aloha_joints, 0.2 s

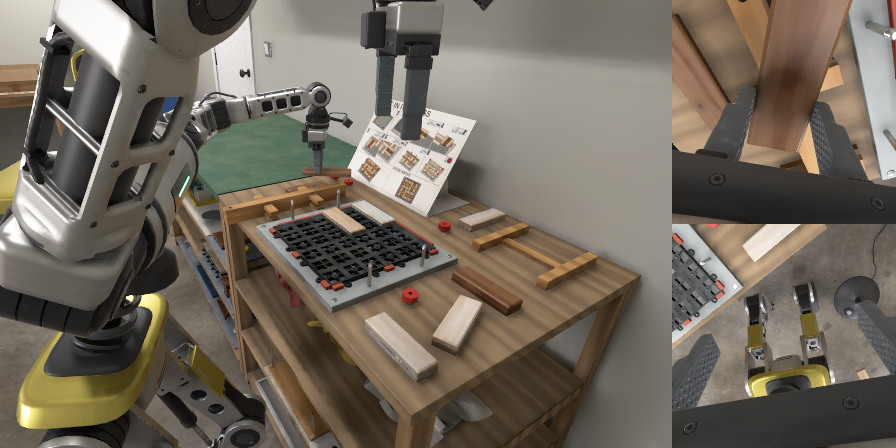R joints 152 15 -121 75 -32 101 -133, 394 -86 1258, 0 0 -100, 0 -100 0, 110. L joints 50 86 -41 82 86 -99 -16, 368 563 967, -1 0 -100, -20 -98 0, 45. Torso joints 392. Base. Camera 249 -558 1364, 14 88 -46, 99 -15 2
[0.873, 1.493, -0.715, 1.432, 1.496, -1.726, -0.286, 0.41, 2.650, 0.269, -2.117, 1.301, -0.564, 1.754, -2.314, 1.00, 0.392, 0.000, 0.000, 0.000]

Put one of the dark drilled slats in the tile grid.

[0.972, 1.409, -0.782, 1.523, 1.467, -1.762, -0.428, 0.33, 2.650, 0.270, -2.117, 1.301, -0.564, 1.754, -2.314, 1.00, 0.392, 0.000, 0.000, 0.000]
